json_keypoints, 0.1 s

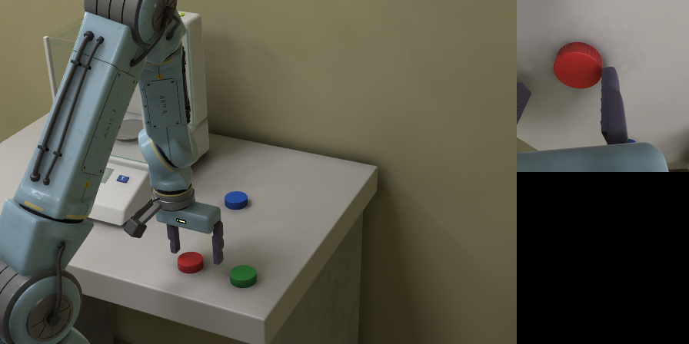R 420 -7 835, 1 0 -100, 0 100 0, 72. Camera -611 -677 1652, 78 39 -49, 43 -90 -3
{"arm": {"points": [419.4, -6.5, 955.3, 420.4, -52.4, 835.3, 420.4, 39.1, 835.2]}}

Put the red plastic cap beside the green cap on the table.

{"arm": {"points": [413.4, -4.8, 990.7, 414.7, -50.6, 870.7, 414.6, 41.0, 870.7]}}
